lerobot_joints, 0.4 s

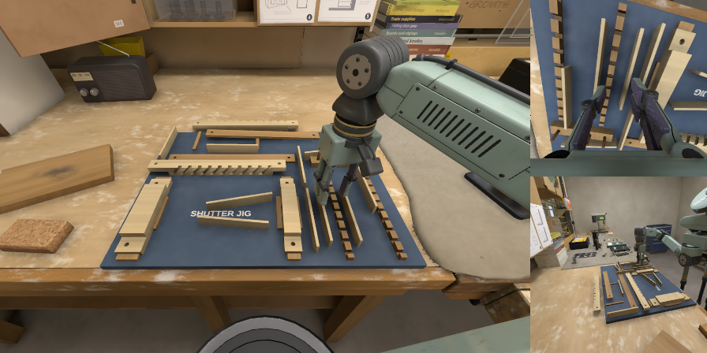R joints 89 108 -65 120 119 -101 26, 559 -142 82, 0 0 -100, -21 98 0, 40. Torso joints 597. Base. Head 0 44. Camera 238 0 431, 72 0 -69, 0 -100 0
{"j1.pos": 88.8, "j2.pos": 108.3, "j3.pos": -64.9, "j4.pos": 120.4, "j5.pos": 118.8, "j6.pos": -100.8, "j7.pos": 26.4, "grip.pos": 33, "t1.pos": 597.3, "forward.pos": 0.0, "left.pos": 0.0, "turn_left.pos": 0.0, "pan.pos": 0.1, "tilt.pos": 44.0}

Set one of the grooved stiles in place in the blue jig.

{"j1.pos": 77.3, "j2.pos": 108.4, "j3.pos": -66.0, "j4.pos": 118.8, "j5.pos": 118.2, "j6.pos": -100.5, "j7.pos": 17.9, "grip.pos": 33, "t1.pos": 599.0, "forward.pos": 0.0, "left.pos": 0.0, "turn_left.pos": 0.0, "pan.pos": 0.1, "tilt.pos": 43.9}
